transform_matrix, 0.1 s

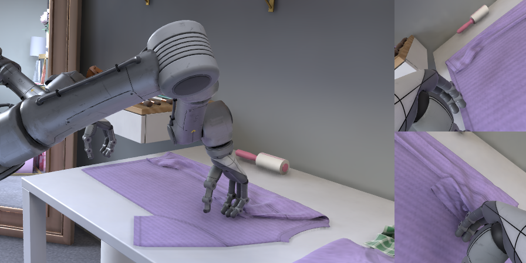R 640 -240 34, -30 0 -95, 95 1 -30, 49, tips 13 18 134, 25 83 136, 7 83 136, -11 83 131. L 555 253 53, 1 1 -100, -100 -8 -1, 36, tips 14 -24 134, 24 -77 135, 6 -77 135, -12 -77 131. Base. Camera -109 -1175 506, 57 79 -23, 82 -57 6
right matrix: -0.006 0.953 -0.301 0.640 1.000 0.006 -0.002 -0.240 0.000 -0.301 -0.954 0.034; gripper: 0.049; thumb: 0.013 0.018 0.134; index: 0.025 0.083 0.136; middle: 0.007 0.083 0.136; ring: -0.011 0.083 0.131
left matrix: 0.076 -0.997 0.008 0.555 -0.997 -0.076 0.005 0.253 -0.005 -0.009 -1.000 0.053; gripper: 0.036; thumb: 0.014 -0.024 0.134; index: 0.024 -0.077 0.135; middle: 0.006 -0.077 0.135; ring: -0.012 -0.077 0.131
base: 0.000 0.000 0.000

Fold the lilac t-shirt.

right matrix: -0.007 0.952 -0.307 0.634 1.000 0.006 -0.002 -0.242 0.000 -0.307 -0.952 0.033; middle: 0.006 0.084 0.135
left matrix: 0.031 -1.000 -0.004 0.538 -1.000 -0.031 0.002 0.241 -0.002 0.004 -1.000 0.051; thumb: 0.015 -0.024 0.134; ring: -0.012 -0.078 0.131
